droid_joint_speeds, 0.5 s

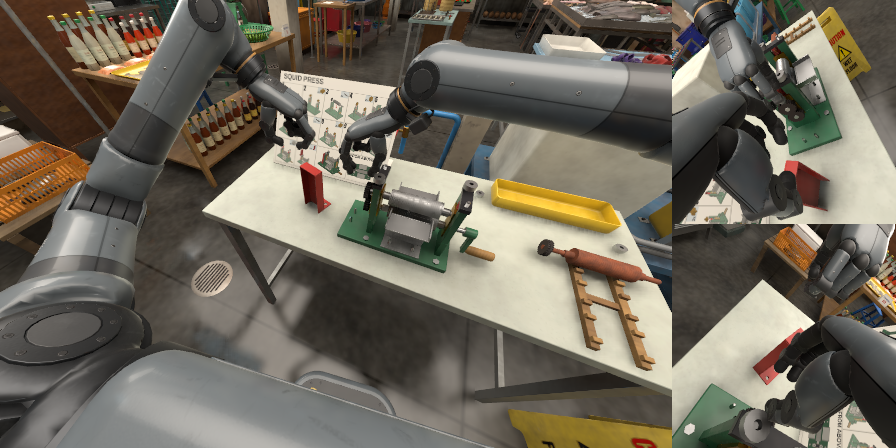R joints 100 50 -79 101 115 -52 -13, 544 68 1005, 0 -1 -100, 17 99 -1, 30, tips 17 24 123, 26 71 125, 6 71 125, -13 40 66. L joints 47 59 -10 102 105 -100 -35, 541 230 1037, -1 0 -100, -11 99 0, 17, tips 17 -23 108, 26 -70 109, 6 -44 75, -13 -40 67. Torso joints 561. Base. Head 14 50. Camera 126 21 1311, 62 16 -77, 25 -97 0

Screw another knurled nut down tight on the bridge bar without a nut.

[-0.03, 0.26, 0.00, 0.24, 0.04, 0.01, -0.03, 0.66, 0.003, -0.004, 0.001, 0.000, 0.000, 0.000, 0.000, 0.000, 0.000, 0.000, 0.000, 0.000, 0.00, 0.00, 0.00, -0.01, 0.00, 0.00, -0.01, 0.83, 0.000, 0.000, 0.000, 0.000, 0.000, 0.000, 0.000, 0.000, 0.000, 0.000, 0.000, 0.000, 0.001, 0.000, 0.000, 0.000, 0.00, 0.00]
